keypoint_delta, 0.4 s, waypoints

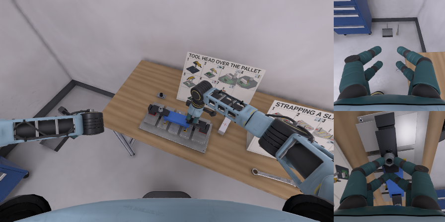R 139 674 384, 0 100 0, -51 0 -86, 13, tips 18 -15 130, 19 15 131, -19 6 127, -19 -6 127. L -389 559 290, -69 65 32, 42 0 91, 30, tips 18 23 131, 19 -23 131, -19 -23 131, -19 23 131. Base. Head 0 57. Camera 1588, 0 84 54, 100 0 0

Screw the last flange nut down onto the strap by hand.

R517499509505501470498501530t500510496i500483493m500495498r500505498 L500500500499500496502500504i500500500m500500500r500500500 B500500500
